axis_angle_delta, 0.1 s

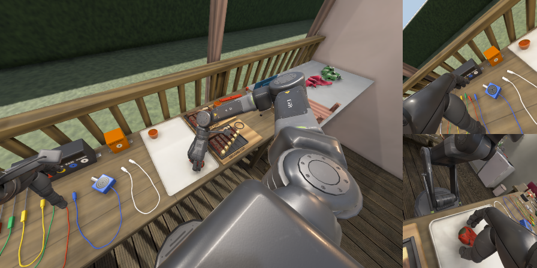R 313 -276 21, 0 0 -100, -49 87 0, 53, tips 15 13 124, 24 81 125, 6 81 125, -10 40 66, -21 39 60. L 418 143 235, 0 0 -100, -100 1 0, 96, tips 15 12 123, 21 -106 124, 4 -106 125, -13 -107 122, -28 -104 102. Base. Head -41 47. Camera 75 -53 612, 48 -45 -76, -65 -76 3

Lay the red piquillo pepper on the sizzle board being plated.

right position: 0.0 0.0 0.0; gripper: 5.0; thumb: 0.0 0.4 0.0; index: 0.0 -0.3 0.0; middle: 0.0 -0.3 0.0; ring: 0.0 0.0 0.0; little: 0.0 0.0 -0.1
left position: 0.0 0.0 0.0; thumb: 0.0 0.0 0.0
base: 0.0 0.0 0.0
head: 0.1 0.0
